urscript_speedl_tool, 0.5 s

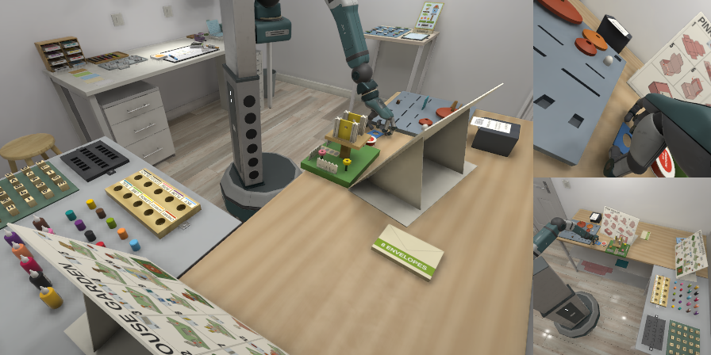R 429 558 983, -2 100 -2, 65 0 -76, 32, tips 16 15 109, 16 80 109, 7 43 70. Base. Camera 1357, -1 62 79, 100 2 0

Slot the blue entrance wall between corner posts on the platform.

speedl(in_tool([-0.003, 0.000, -0.001, 0.00, 0.00, 0.00]), a=5)
rq_move(167)
set_thumb([0.000, 0.000, 0.000])
set_index([0.000, 0.000, 0.000])
set_middle([0.000, 0.000, 0.008])
set_base([0.000, 0.000, 0.000])
